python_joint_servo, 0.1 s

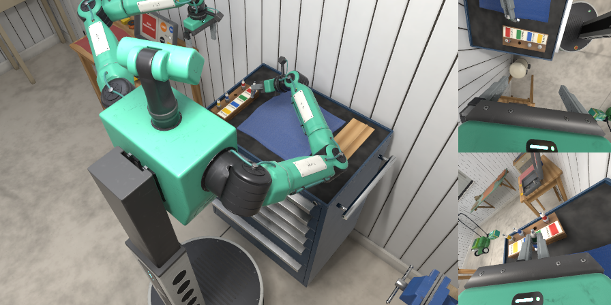R joints 57 9 -66 74 -79 56 -29, 606 176 1072, -15 85 -50, 91 -8 -41, 11. L joints 114 65 -96 116 -74 100 -39, 488 336 1284, -1 0 -100, -100 1 1, 110. Torso joints 796. Base. Camera -299 -613 2175, 41 46 -79, 68 -73 -7
right.servo_j([1.002, 0.165, -1.143, 1.290, -1.378, 0.977, -0.507])
right.gripper.move(0.011)
left.servo_j([1.986, 1.140, -1.683, 2.022, -1.299, 1.739, -0.683])
left.gripper.move(0.110)
torso.move(0.796)
base.move(0.000, 0.000, 0.000)

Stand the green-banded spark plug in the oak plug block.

right.servo_j([0.965, 0.086, -1.122, 1.255, -1.386, 0.941, -0.807])
right.gripper.move(0.000)
